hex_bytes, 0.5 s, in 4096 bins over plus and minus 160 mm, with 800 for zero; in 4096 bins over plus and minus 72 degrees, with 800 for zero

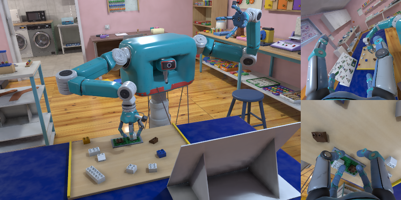R -117 578 1031, 0 100 2, -100 1 -7, 42, tips 0 -28 123, 28 0 123, 0 28 123, -28 0 123. L 378 140 1301, -74 7 -66, -66 -21 72, 126, tips 0 73 123, 73 0 123, 0 -73 123, -73 0 123. Base. Camera 658, -2 37 93, 100 6 0

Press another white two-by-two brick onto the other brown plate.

DAB7FB7E080780BA38A8E800800800800800800800800800800800800800800800800800800000800800800800800800800800800800800800800800800
